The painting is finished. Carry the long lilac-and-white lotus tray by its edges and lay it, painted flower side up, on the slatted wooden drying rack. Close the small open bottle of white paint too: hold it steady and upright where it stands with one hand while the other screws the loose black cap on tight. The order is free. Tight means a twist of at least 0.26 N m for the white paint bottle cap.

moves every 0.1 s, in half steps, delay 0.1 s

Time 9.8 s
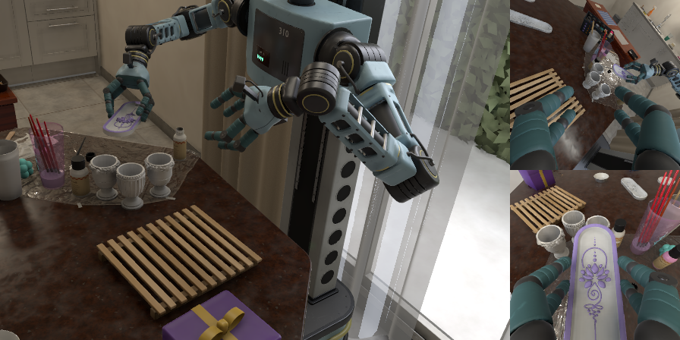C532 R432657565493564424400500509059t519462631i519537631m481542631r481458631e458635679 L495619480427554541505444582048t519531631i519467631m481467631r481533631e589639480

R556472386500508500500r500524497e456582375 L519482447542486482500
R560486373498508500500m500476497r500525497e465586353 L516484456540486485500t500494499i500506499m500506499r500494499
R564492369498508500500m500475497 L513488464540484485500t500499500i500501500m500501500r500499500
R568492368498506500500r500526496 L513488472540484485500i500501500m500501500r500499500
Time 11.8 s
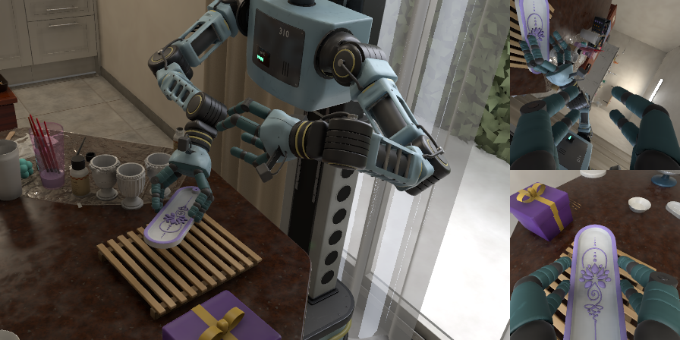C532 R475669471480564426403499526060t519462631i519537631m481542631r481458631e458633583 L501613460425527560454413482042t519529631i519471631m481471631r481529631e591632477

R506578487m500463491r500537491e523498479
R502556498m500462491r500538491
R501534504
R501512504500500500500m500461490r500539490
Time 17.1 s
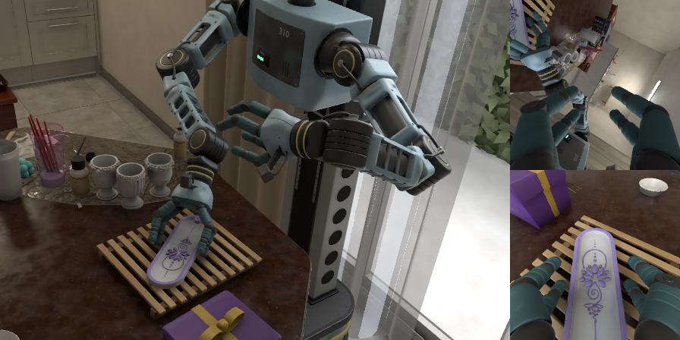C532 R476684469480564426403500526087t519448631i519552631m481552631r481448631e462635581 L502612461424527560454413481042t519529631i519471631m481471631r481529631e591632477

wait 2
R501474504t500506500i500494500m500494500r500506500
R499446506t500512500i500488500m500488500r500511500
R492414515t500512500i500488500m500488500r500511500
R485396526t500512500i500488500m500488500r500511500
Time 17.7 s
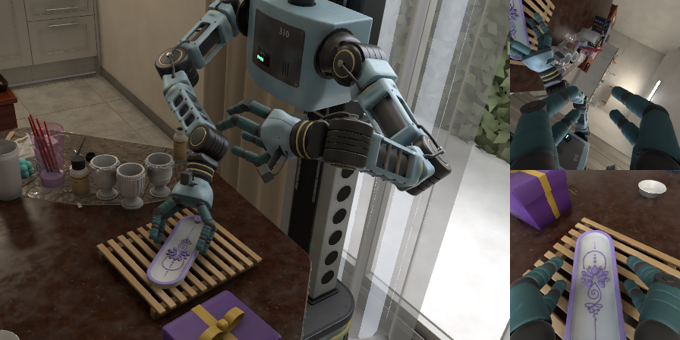C532 R476679469480564426403500526073t519455631i519545631m481546631r481454631e460633582 L502613461424527560454413481042t519529631i519471631m481471631r481529631e591632477

R468392551500502500500t500512500i500488500m500488500r500511500
R455398572500504500500t500510500i500489500m500489500r500511500
R443408592500506500500t500505500i500495500m500495500r500505500
R437418603500506500500t500503500i500496500m500495500r500505500
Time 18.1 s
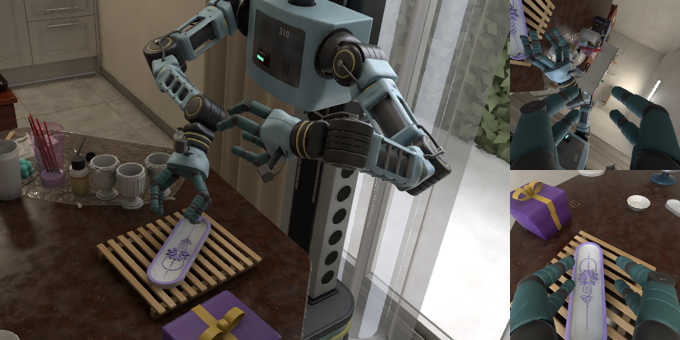C532 R471663477479564426404500527048t519469631i519532631m481533631r481466631e449627589 L502613461424527560454413481042t519529631i519471631m481471631r481529631e591632477

R432434610500508500500t500502499i500497499m500497499r500503499
R428452616500510500500t500506499i500491498m500491498r500509498
R425472621500514500500t500502500i500497500m500497500r500503500
R423488625500514500500t500499500i500501500m500500501r500501500
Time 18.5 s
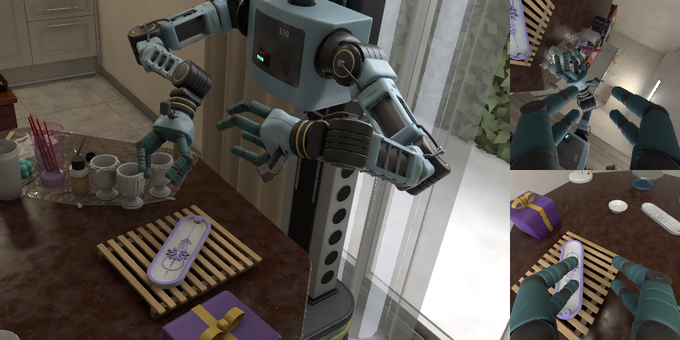C532 R460653494476564427405500531038t519473630i519527630m481528630r481471630e438624605 L502612461424527560454413481042t519529631i519471631m481471631r481529631e591632477

R423498625502516500500t500497501i500503501m500503501
R421502625502516500500
R421504625502516500500
R421506625500516500500
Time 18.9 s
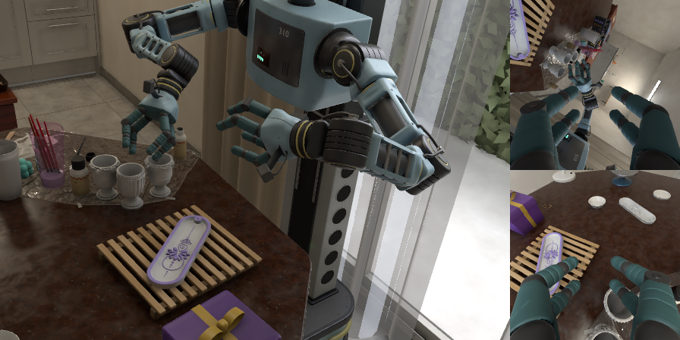C532 R448652513470564429408500539043t519470631i519529631m481529631r481471631e432624625 L502612461424527560454413481042t519529631i519471631m481471631r481529631e591632477

R422506627500516500500
R422506627500516500500
R422506627502516500500
R421506625502516500500
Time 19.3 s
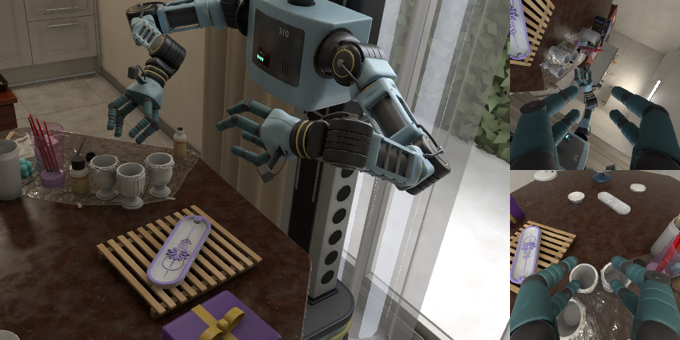C532 R436653533465564431411500546043t519470631i519529631m481529631r481471631e433621647 L502612461425527560454413481042t519529631i519471631m481471631r481529631e591632477

R421512623502516500500
R423524619500516500500
R425546605500514500500
R429568588500512500500
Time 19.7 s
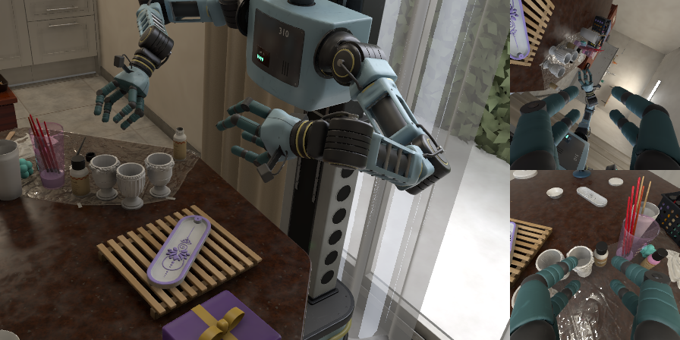C532 R423656552459564435415501553043t519470631i519529631m481529631r481471631e440617666 L502612461425527560454413481042t519529631i519471631m481471631r481529631e591632477

R435588571502510500500
R439602558502508500500
R440608552502508502500
R446604549500508502500
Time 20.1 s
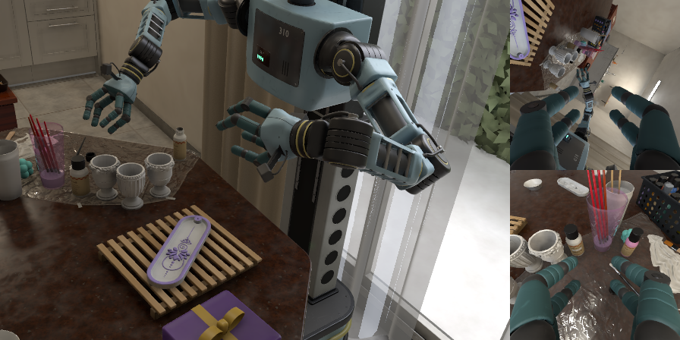C532 R412669563456564437418500558043t519470631i519529631m481529631r481471631e444617672 L502612461424527560454413481042t519529631i519471631m481471631r481529631e591632477

R462576537
hold
R493516509
hold
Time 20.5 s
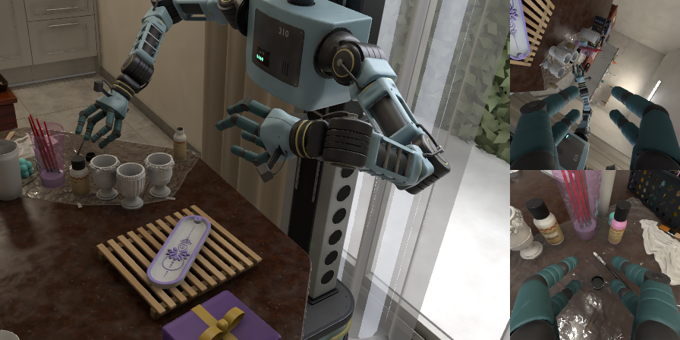C532 R406681569454564438420500560043t519470631i519529631m481529631r481471631e445619673 L501612461425527560454413481042t519529631i519471631m481471631r481529631e591632477

hold
hold
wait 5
R495514493
R490528487e487512477
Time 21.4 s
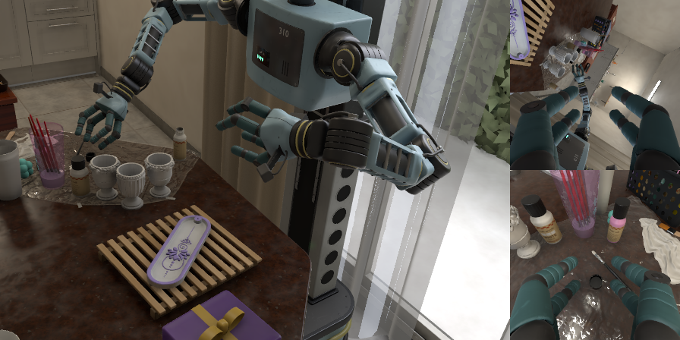C532 R406681569454564439420500560043t519470631i519529631m481529631r481471631e445620673 L502612461425527560454413481042t519529631i519471631m481471631r481529631e591632477

R486540486
R488540487
R493538493
R498532496
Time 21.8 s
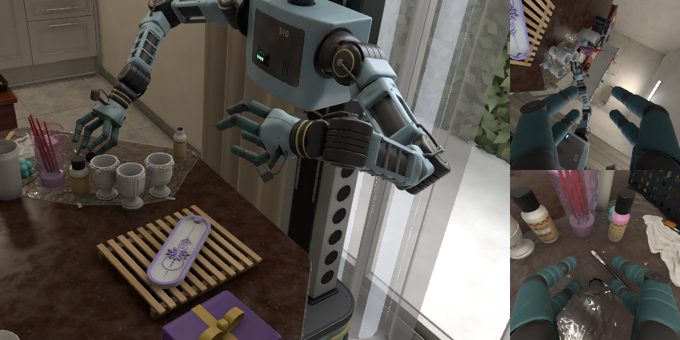C532 R404686566454564439420500560043t519470631i519529631m481529631r481471631e443622670 L501612461424527560454413481042t519529631i519471631m481471631r481529631e591632477

R500522502
hold
R500504502
hold
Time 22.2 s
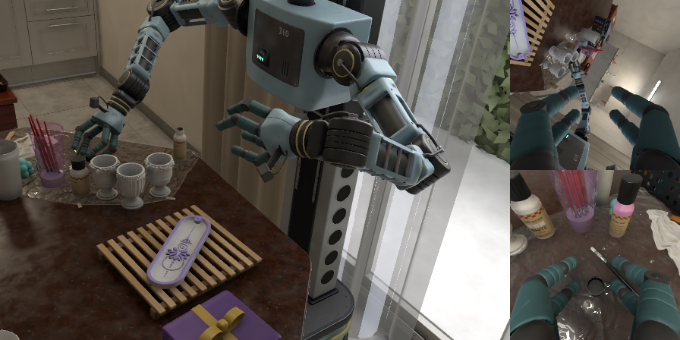C532 R404691566454564439420500560043t519470631i519529631m481529631r481471631e443624668 L502612461425527560454413481042t519529631i519471631m481471631r481529631e591632477

hold
hold
R502498504t500511500i500490500m500490500r500510500
Rt500507499i500490498m500490498r500509499
Rt500516495i500476492m500476492r500523493
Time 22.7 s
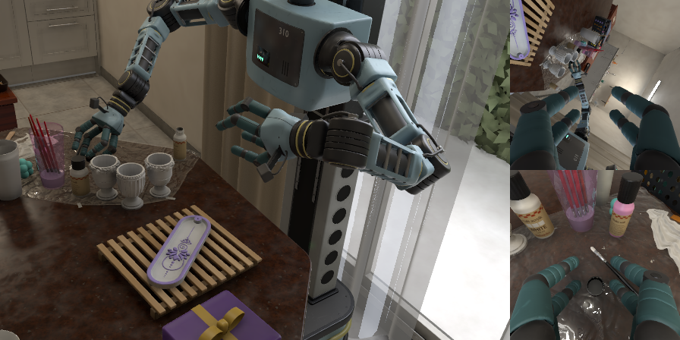C532 R404691566454564439420500560031t519477631i519524631m481524631r481476631e443624668 L502612461425527560454413481042t519529631i519471631m481471631r481529631e591632477

Rt500524490i500465483m500464483r500535484
Rt500502500i500498500m500498500r500502500
Rt500502500i500497500m500487496r500514496
R501500504t500490505i500516508m500502502r500500502
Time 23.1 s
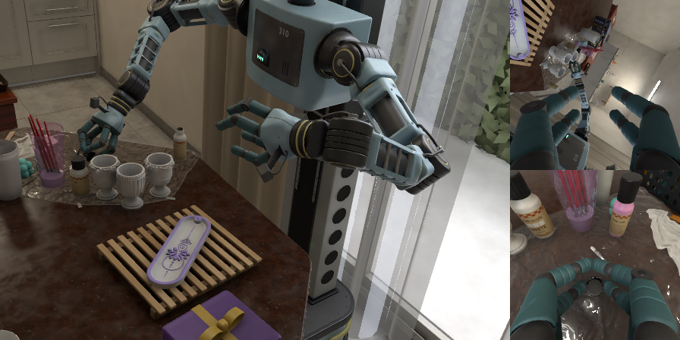C532 R404691566454564439420500560005t519487628i519508626m481518630r481481630e443624668 L502612461425527560454413481042t519529631i519471631m481471631r481529631e591632477

Rm500501502
hold
hold
hold
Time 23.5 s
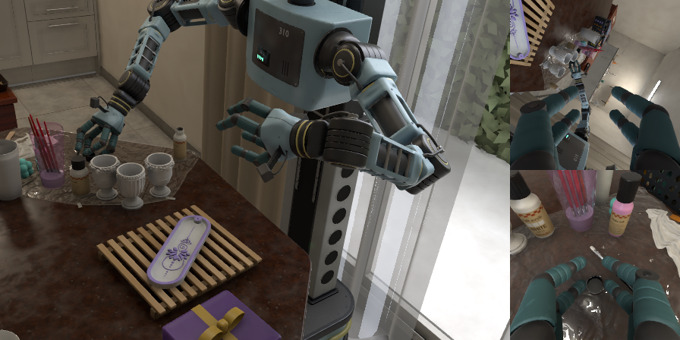C532 R404691566454564439420500560021t519481631i519519631m481520632r481480632e443624669 L502612461425527560454413481042t519529631i519471631m481471631r481529631e591632477

Ri500501500
Rm500498500
Re502508500
R502502502r500502500
Rm500498499r500502499
Rr500502499
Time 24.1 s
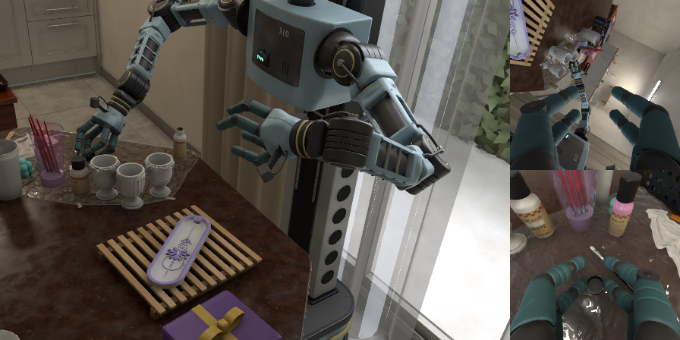C532 R404691566454564439420500560022t519481631i519519631m481520632r481480632e444625669 L502612461425527560454413481042t519529631i519471631m481471631r481529631e591632477

Rm500497499r500502499
hold
Rm500497499r500502499
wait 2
Rm500497499
hold
Rm500496499r500503500
hold
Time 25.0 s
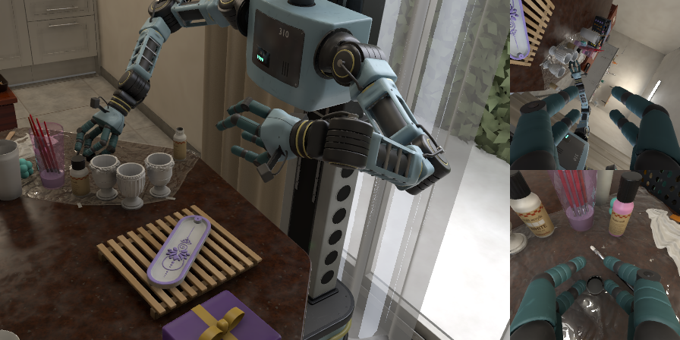C532 R404691566454564439420500560022t519481631i519519631m481520631r481480631e444625669 L502612461425527560454413481042t519529631i519471631m481471631r481529631e591632477

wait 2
Rr500503499
hold
R500488502498498500500m500496499 L492500515502500500500
R502468504494498503500 L477502537506498497500
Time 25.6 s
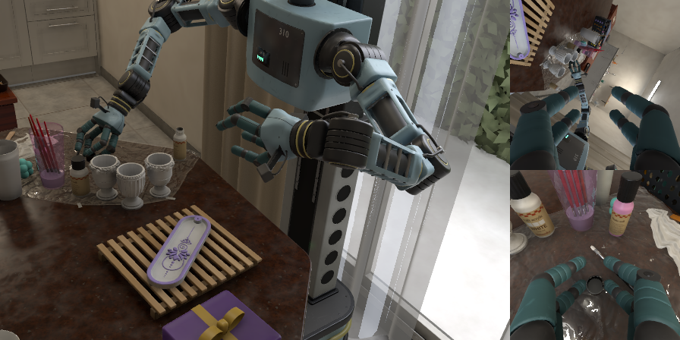C532 R404691566454564439420500560022t519481631i519519631m481520631r481481631e444625669 L502612461424527560454413481042t519529631i519471631m481471631r481529631e591632477

R506440503489496506500 L456504566510498497500
R511416507485494508500e519474536 L439506591512496496500
R511400507481492511500 L427506606514496496500
R511394509481492511500m500495499 L420506615515494494500
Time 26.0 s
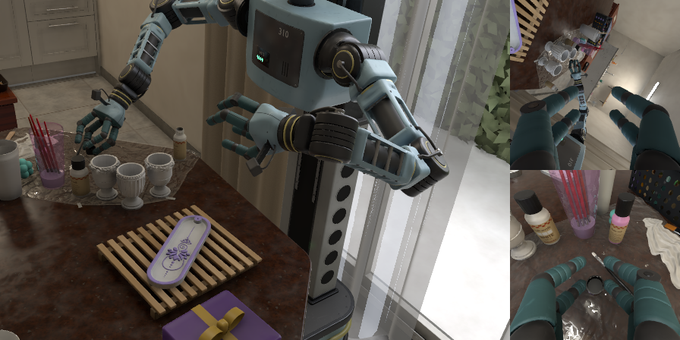C532 R405681567453559434419501558022t519481631i519519631m481520631r481481631e446621674 L494613471424526560452415476042t519529631i519471631m481471631r481529631e591635478

R511390507479492511500 L419508619517494494500
R514390502477490511500e527466537 L419508619517494494500
R518402496477490511500r500504499e526484529 L428506610516496496500
R521420493479490511500e527506525 L439506593514496496500e469512496
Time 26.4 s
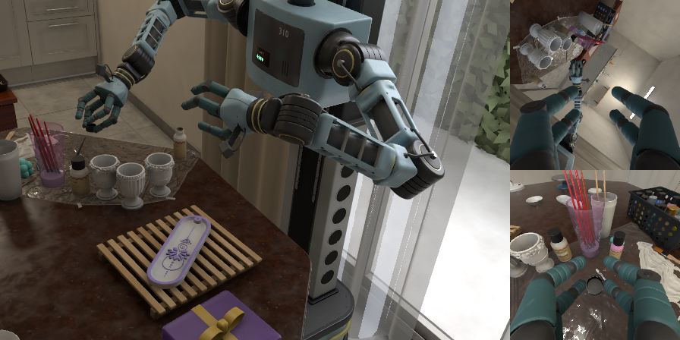C532 R407664567453548426416503554022t519481631i519519631m481519631r481480631e450615680 L481615489423524560450420468042t519529631i519471631m481471631r481529631e588636477

R521436489481492511500e525522519 L449504577512496498500
R519446489483494510500e524532515 L454504568510496499500
R524446485479492511500m500496499e528548513 L449504575510496497500
R531440478474490514500r500505499e535570508 L437508591512496496500
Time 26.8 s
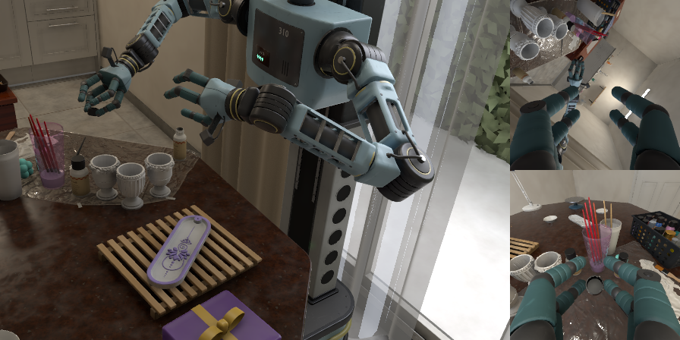C532 R410653565455538420413503550022t519481631i519519631m481519631r481480631e454619683 L472616502423521560449423462042t519529631i519471631m481471631r481529631e582638477

R539436473470490516500e540588501 L424512601513496494500
R541432471468490516500e541594493 L418518601514496496500
R542432466466490517500e540596485 L415524594510496497500
R544432464466488519500e537592475 L414532584508496497500
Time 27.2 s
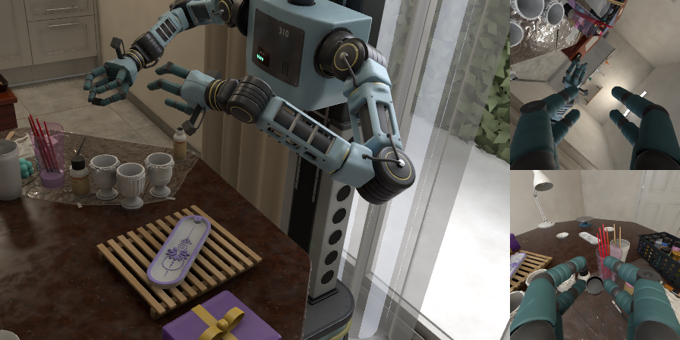C532 R416643560457522412410503544022t519481631i519519631m481519631r481480631e460632682 L460618517422519560448427455042t519529631i519471631m481471631r481529631e570641477

R545434462466488519500e534586467 L415536576
R547432462466486519500e531582462 L414540572504498499500
R547432462466486517500e528578454 L414542570
R547434462466486517500r500505498e526574450 L414542568502498500500
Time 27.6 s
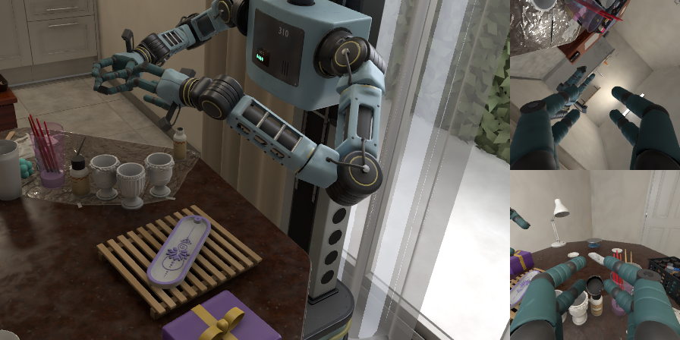C532 R423632554462502407407502538022t519481631i519519631m481519631r481480631e465646676 L447624529422518560447429453042t519529631i519471631m481471631r481529631e556645480

R537446471474490514500e519554457 L432534553
R524468483e511532472 L460520533
R513484492493496505500e504514487
Rm500496498r500505499e499504496
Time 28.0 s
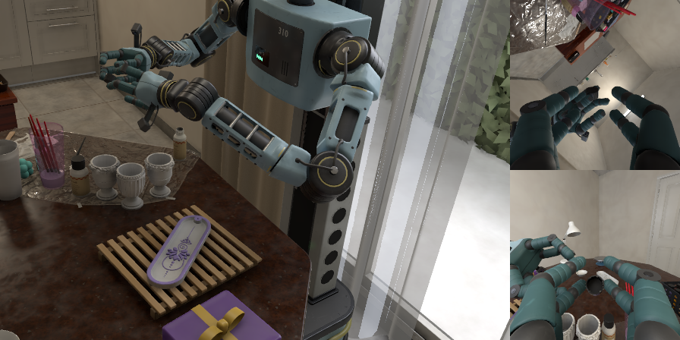C532 R428624549467487406406500533022t519481631i519519631m481519631r481481631e468653671 L436629537422518559447430452042t519529631i519471631m481471631r481529631e548648484

hold
hold
hold
hold
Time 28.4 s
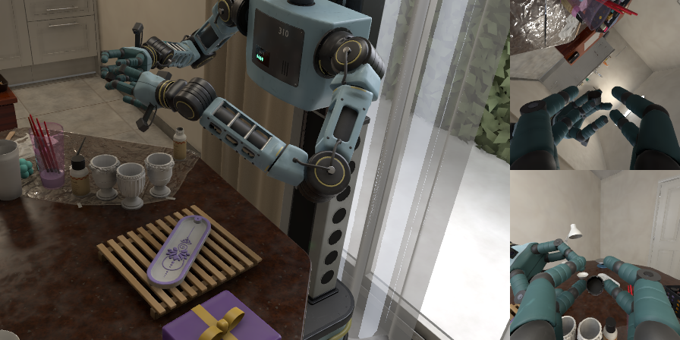C532 R428624549468486406405500532022t519481631i519519631m481519631r481481631e468653671 L436629537421518559448430452042t519529631i519471631m481471631r481529631e547648484

L502500500
R504498501 L504500498
hold
hold
Rm500495500
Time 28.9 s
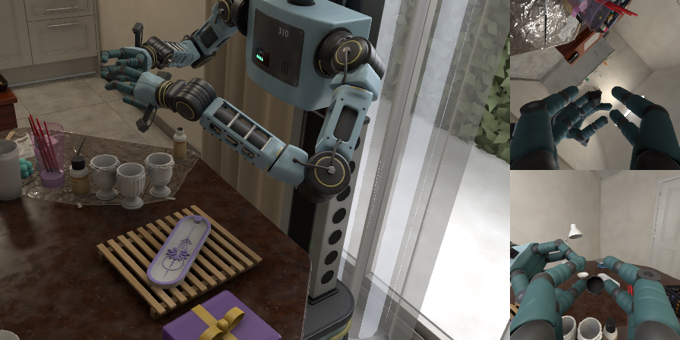C532 R428624549468486406405500532022t519481631i519519631m481519631r481481631e468653671 L436629537421518559448430452042t519529631i519471631m481471631r481529631e548648484

R502498500
Rr500505499
Rm500495499 L502498500
hold
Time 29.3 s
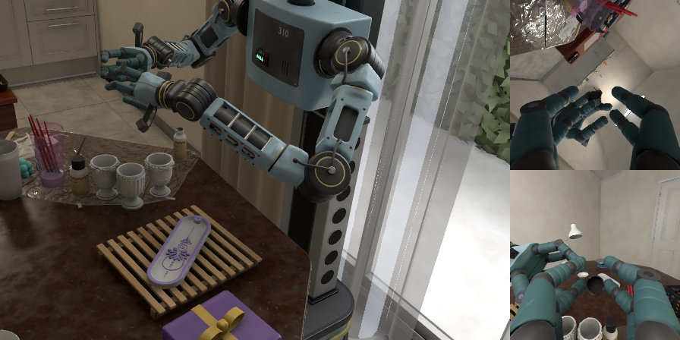C532 R428624549468486406405500532022t519481631i519519631m481519632r481481631e468653671 L436629537421518559448430452042t519529631i519471631m481471631r481529631e548648484

L493502505
Rm500495498 L476506517
Rr500506498 L465508527
L463508529
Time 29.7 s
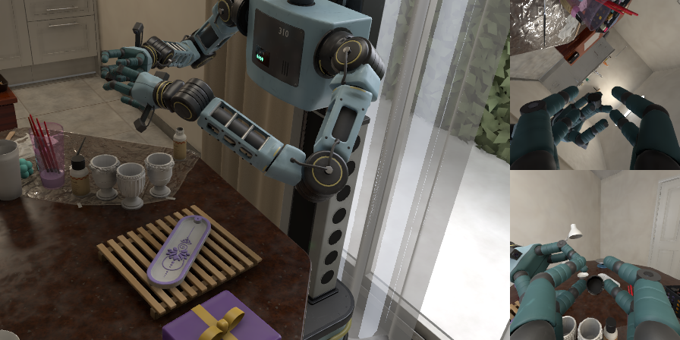C532 R428624549468486406405500532022t519481631i519519631m481519631r481481631e468653671 L433630538421518559447430452042t519529631i519471631m481471631r481529631e545648486

L467506526
L471506524
L478506519
hold
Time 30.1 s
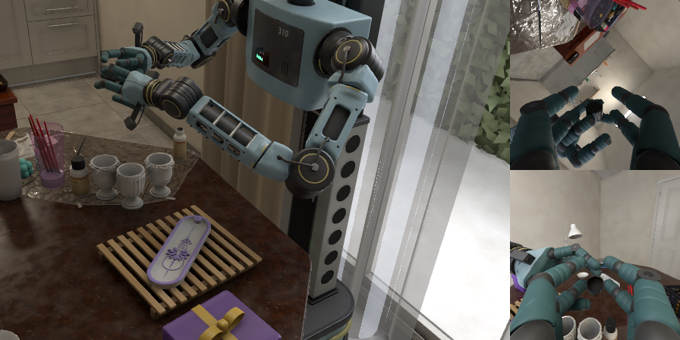C532 R428624549468486406405500532022t519481631i519519631m481520631r481481631e468653671 L428631542421518559448430452042t519529631i519471631m481471631r481529631e540648489

hold
hold
Rr500505499
Rm500494498
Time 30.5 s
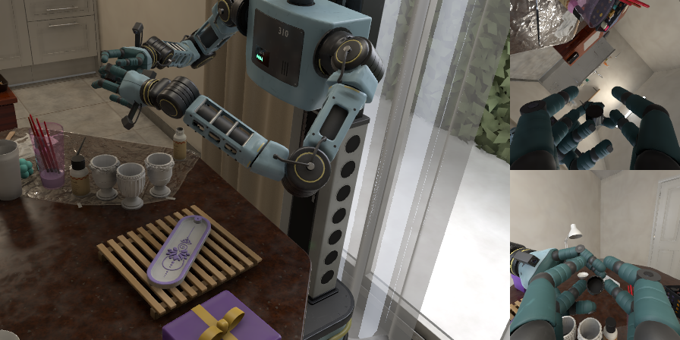C532 R428624549468486406405500532022t519481631i519519631m481520631r481481631e468653671 L427631543421518559448430452042t519529631i519471631m481471631r481529631e539648489

hold
Lt500490500i500505500m500511500r500495500
Rr500505498 L502500500
Lt500495500i500506500m500506500r500494500
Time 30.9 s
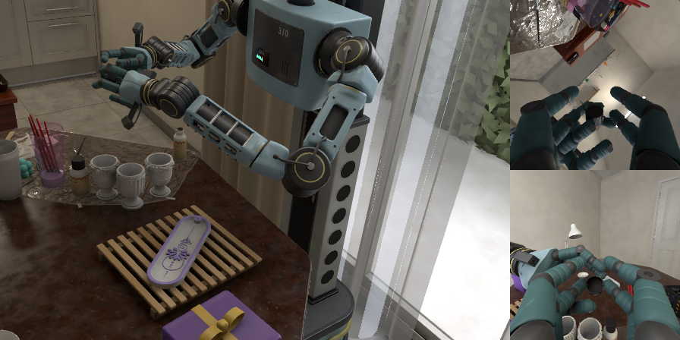C532 R428624549468486406405500532022t519481631i519519631m481519631r481481631e468653671 L427631543421518559448430452033t519523631i519474631m481477632r481526631e539648489

Lt500496500i500506500m500504500r500494500
L502500500i500506500r500494500
Li500503499m500505499r500497499
Lt500494498i500509497m500511496r500491497
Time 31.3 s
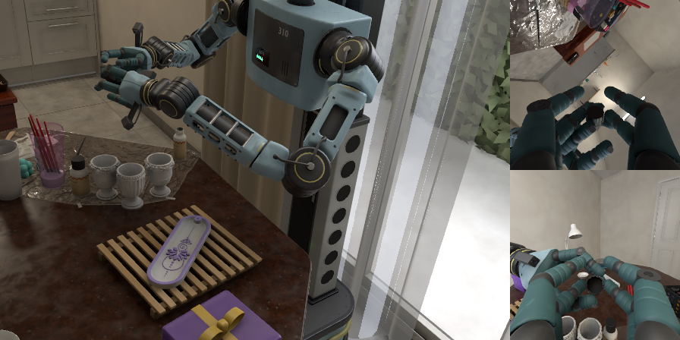C532 R428624549468486406405500532022t519481631i519519631m481519631r481481631e468653671 L427632543421518559448430452023t519519631i519480631m481480632r481521631e539648489

Lt500499500i500502500m500502500r500498500
Rr500506498 Lt500501500r500498500
hold
Lr500497500
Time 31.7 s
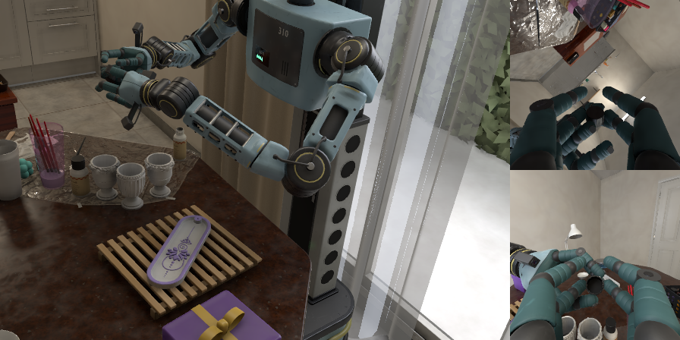C532 R428624549468486406405500532022t519481631i519519631m481519631r481481631e468653671 L427632543421518559448430452020t519518631i519482631m481480632r481520631e539648489

Lm500502499
Rr500506499
hold
Lm500503499r500497500
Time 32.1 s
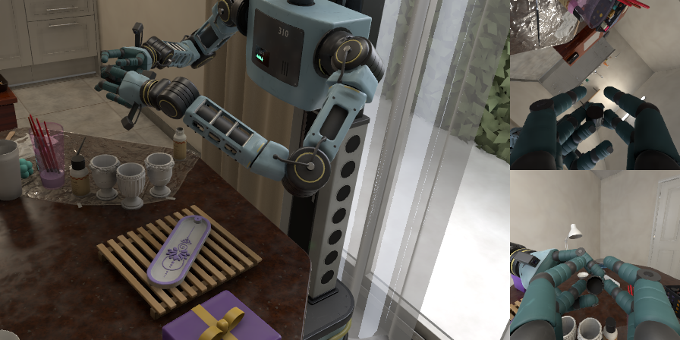C532 R428624549468486406405500532022t519481631i519519631m481519631r481481631e468653671 L427632543421518559448430452021t519519631i519481631m481480632r481520632e539648489

Rm500495499 Lr500497499
Rt500491500i500509500m500505499r500496499 Lm500503499r500496499
Rm500507499r500494499
Rm500508499r500493499 Lm500504499
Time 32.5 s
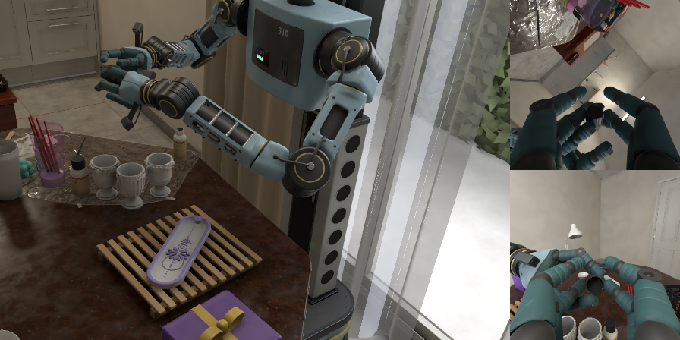C532 R428624549468486406405500532033t519475631i519524631m481522630r481479631e468653671 L427632543421518559448430452021t519519631i519481631m481480631r481519632e539648489

Rm500506500r500494500 L502498502
Rm500504501 Lm500504498r500496498
hold
Lm500505498
Rr500499500
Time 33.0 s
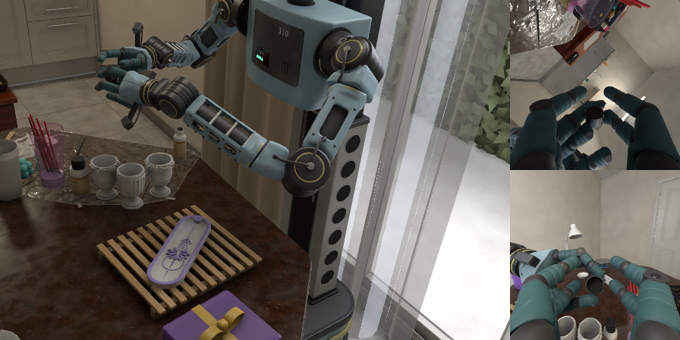C532 R428624549468486406405500532040t519472631i519528631m481528631r481473631e468653671 L427632543421518559448430452021t519519631i519481631m481480631r481519631e539648489

R502496504 L503504494m500505499
R501492508 L502512484r500495499
R492486517 L512516468
R480482529e493472527 L536512453496500502500
R467484539502500498500e490458536 L553508455489502509500m500505499
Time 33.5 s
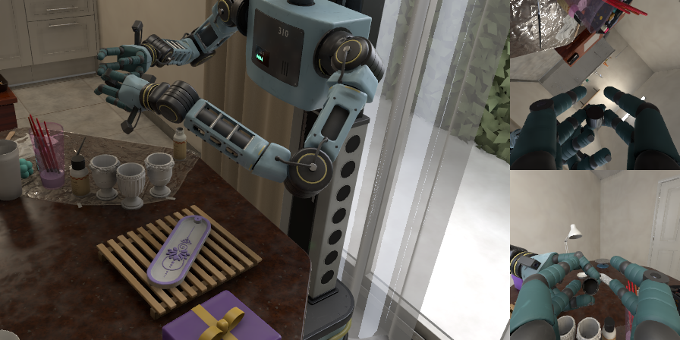C532 R427622552468486406405500532040t519472631i519528631m481528631r481472631e467650673 L428634539421518559448429452021t519519631i519481631m481481631r481519631e542649488

R461490541509502495500 L555506475478506519500
R462498537517504490500 L546508500469508526500
R471506528524506487500 L538508515464508531500
R480512519530508484500 L535510522460508531500m500506499r500494499
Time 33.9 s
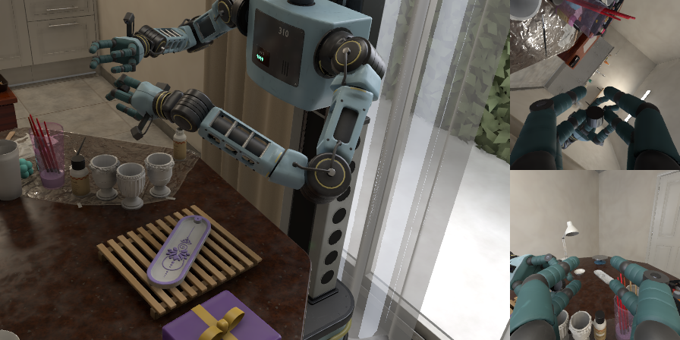C532 R421622557467495406406502533040t519472631i519528631m481528631r481472631e464641680 L436635537421517559456418464021t519519631i519481631m481481631r481520631e550649485

R483514512534508481500 L535510524460508533500
R487514508534508481500 L535510524460508533500
R489514509536506481500 L535512524460510533500r500494498
R491514511536506481500 L533510524460510533500
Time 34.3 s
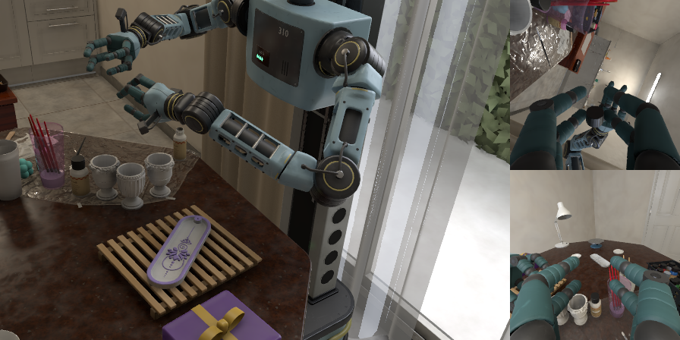C532 R418624559464513408407505537040t519472631i519528631m481528631r481472631e461634681 L441636540420516558469406483021t519519631i519481631m481481631r481519632e553650485

R496512513536506481500 L533510524460510531500
R502512514536508479500 L536510526460508531500r500494498
R506512515534508480500 L536510526460508533500
R511512519534508481500 L535510524460508533500
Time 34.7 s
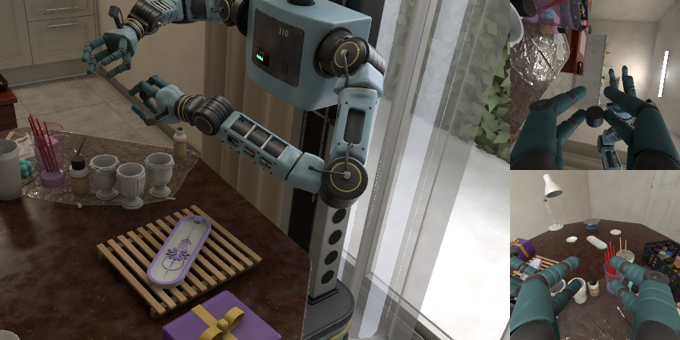C532 R417627561463536414410508542040t519472631i519528631m481528631r481472631e454621682 L446638544420514559488401509021t519519631i519481631m481481631r481519631e559650484

R513514523536508481500 L535510524460510533500m500507498
R517514522536506481500 L533512524460510533500
R517516522536506481500 L534512526462508533500r500493498
R520518516536506479500 L532514530462508533500
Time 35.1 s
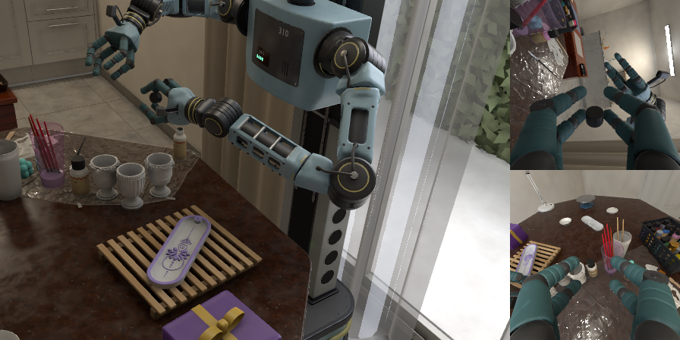C532 R419630565465556425412509547040t519472631i519528631m481528631r481472631e450619679 L451640548421513560508405530021t519519631i519481631m481481631r481519631e563649483

R525520509536506479500 L531518534460508531500
R533520502536506479500 L529520539460510531500
R538522497536506481500 L527524541460510531500
R542524495536506481500 L525524541460510533500
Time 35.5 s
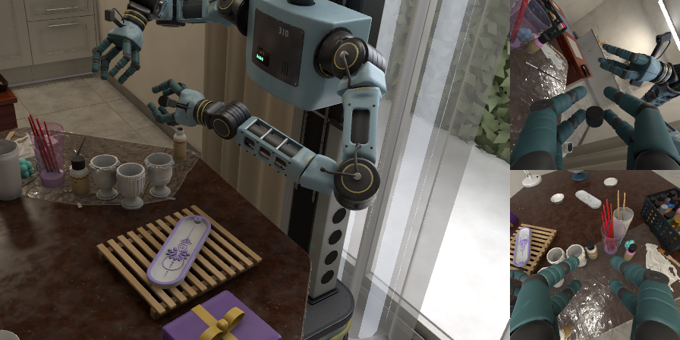C532 R423634566469571436415509551040t519472631i519528631m481528631r481472631e446624673 L455643553421512561523415547021t519519631i519481631m481481631r481519631e565650483

R544524494536506481500 L526524543460508533500
R544524494536506481500e464510422 L526524543460508533500m500508498
R544524494536506481500 L528524543460508533500
R543524492536506481500 L526524543460508533500r500493497
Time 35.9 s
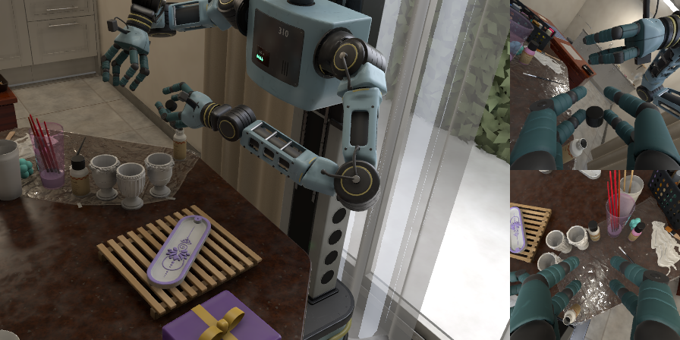C532 R430639565477586454418508556040t519472631i519528631m481528631r481472631e439628657 L460648560422511562542436564021t519519631i519481631m481481631r481519631e566652485

R543524492536506481500e472492427 L526524543460510533500m500508497
R543526492534506481500e475482435 L526524543462510531500
R544526494534506481500e478476440 L526524543460510531500
R542526495534508481500e480474442 L526526543460508531500r500492498
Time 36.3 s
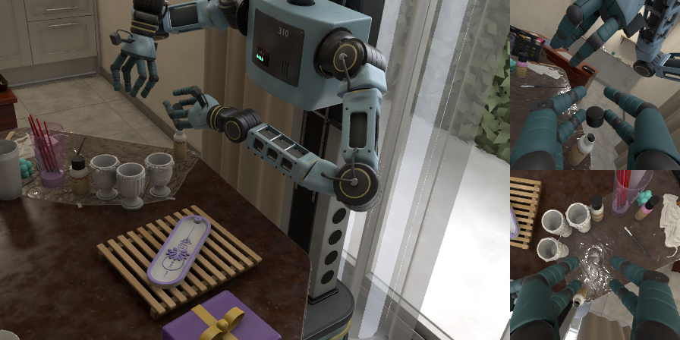C532 R437643564485595472420505560040t519472631i519528631m481528631r481472631e434626646 L463652567423510563555460573021t519519631i519481631m481482631r481520631e567654487

R542526495536508481500e482472442 L522528544460508533500e510524527
R541526493536506481500e484472442 L515536540460508533500m500507498e506528531
R541526493534506480500e489474443 L503550538460508533500e498528533
R536522495530506484500e492478453 L494552529465508529500r500491498e491520525
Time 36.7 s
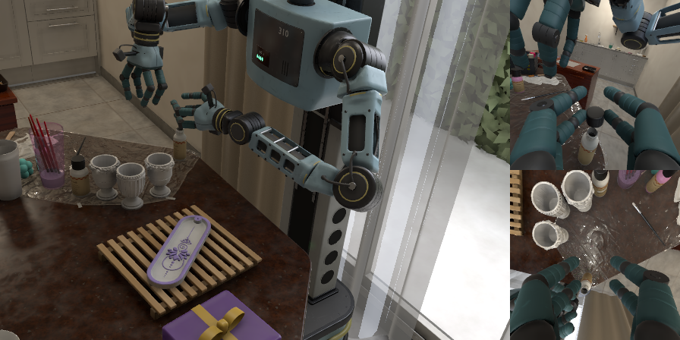C532 R444648563495600492423501564040t519472631i519528631m481528631r481472631e432622637 L466657573424510564563488577021t519519631i519481631m481482631r481520631e568659492

R524514497519504489500 L493536521e490512515
hold
hold
L502502502498500500500
